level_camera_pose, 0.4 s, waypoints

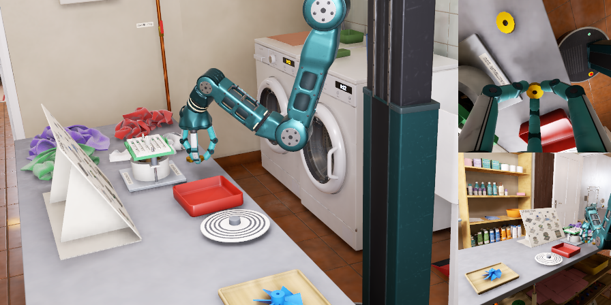R -133 637 1702, 0 100 0, 80 0 -60, 24, tips 0 -20 151, 17 10 152, -17 10 152. Base. Camera 1514, -2 35 94, 100 7 0
R467659675500600500580500440024t500500500i500500500m500500500 B500500500

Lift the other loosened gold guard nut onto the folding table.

R472669673500600500579500439009t500508497i488493494m512494495
